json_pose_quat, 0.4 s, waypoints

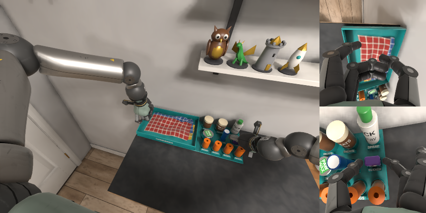R 621 -232 57, 64 9 -76, 1 -99 -11, 42, tips 0 -31 145, 23 92 138, 0 29 147, -23 94 136. L 578 241 116, 31 0 -95, 95 -1 31, 0, tips 0 22 137, 23 -32 146, 0 20 110, -23 20 110. Base. Camera 134 25 651, 69 22 -69, 31 -95 0
{"right": {"position": [0.621, -0.232, 0.057], "rotation": [0.055, -0.939, 0.013, -0.339], "gripper": 0.042, "thumb": [0.000, -0.031, 0.145], "index": [0.023, 0.092, 0.138], "middle": [0.000, 0.029, 0.147], "ring": [-0.023, 0.094, 0.136]}, "left": {"position": [0.578, 0.241, 0.116], "rotation": [0.112, 0.700, 0.696, 0.111], "gripper": 0.000, "thumb": [0.000, 0.022, 0.137], "index": [0.023, -0.032, 0.146], "middle": [0.000, 0.020, 0.110], "ring": [-0.023, 0.020, 0.110]}, "base": [0.000, 0.000, 0.000]}

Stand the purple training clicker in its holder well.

{"right": {"position": [0.620, -0.232, 0.073], "rotation": [0.050, -0.939, 0.016, -0.340], "gripper": 0.043, "thumb": [0.000, -0.032, 0.145], "index": [0.023, 0.102, 0.130], "ring": [-0.023, 0.103, 0.129]}, "left": {"thumb": [0.000, 0.023, 0.137], "index": [0.023, -0.033, 0.146], "ring": [-0.023, 0.020, 0.111]}}
